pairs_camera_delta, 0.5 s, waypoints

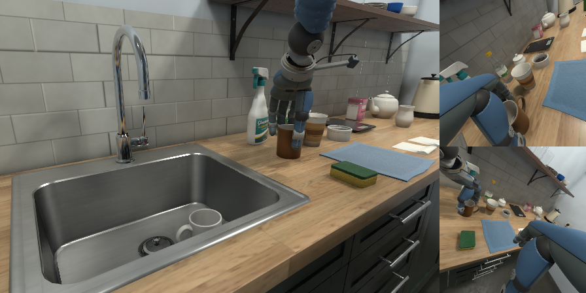R 536 -54 546, -2 95 30, 16 -30 94, 154, tips 26 -17 196, 37 167 199, 7 168 200, -22 168 194. L 226 -33 846, -2 95 31, -3 31 -95, 101, tips 27 -11 198, 37 -138 200, 7 -138 199, -22 -139 194. Camera 458, 2 -95 -30

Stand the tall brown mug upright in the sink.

R: position x=+0 y=+0 z=+0 rotation rx=+0.0 ry=+0.0 rz=+0.1 | L: position x=+0 y=+0 z=+0 rotation rx=+0.0 ry=-0.1 rz=+0.1 grip=-31 thumb thumb_x=+0 thumb_y=-16 thumb_z=+0 index index_x=+0 index_y=+18 index_z=+0 middle middle_x=+0 middle_y=+19 middle_z=+0 ring ring_x=+0 ring_y=+19 ring_z=+0
